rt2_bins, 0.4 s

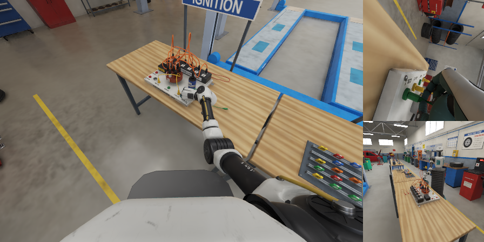R 701 -49 70, 88 7 -47, -7 100 0, 0, tips 18 37 106, 19 53 107, 7 44 64, -10 41 57, -21 40 52. Base. Head -1 55. Camera 74 -3 664, 55 -1 -83, -2 -100 0

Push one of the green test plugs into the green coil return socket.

0 127 127 121 128 128 128 254 128 128 127 128 127 127 128 128 128 128 129 128 127 129 127 128 128 128 128 128
